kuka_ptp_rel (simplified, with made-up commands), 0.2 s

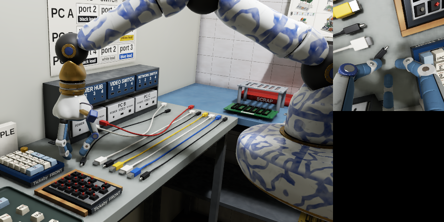R joints -29 57 7 66 -6 57 -9, 557 328 31, 0 2 -100, 70 71 1, 28, tips 0 -22 146, 19 11 147, -19 11 147. Torso joints 510. Base. Camera -35 862 383, 50 -82 -29, -84 -54 6

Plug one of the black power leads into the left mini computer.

PTP_REL {A1 1.48, A2 -2.24, A3 2.21, A4 5.00, A5 -2.11, A6 -2.44, A7 -8.47}
GRIP(27.9)
